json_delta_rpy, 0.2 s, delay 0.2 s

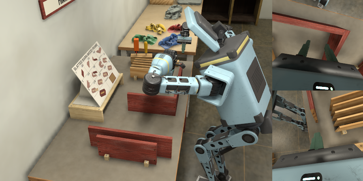R 488 -349 176, -18 61 -77, 96 29 0, 0. L 372 150 178, -1 0 -100, -28 96 0, 50. Base. Camera -255 1526 1117, 45 -70 -55, -85 -52 -3

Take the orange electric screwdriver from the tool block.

{"base": {"forward": 18.4, "left": -32.8, "turn_left": -0.8}}
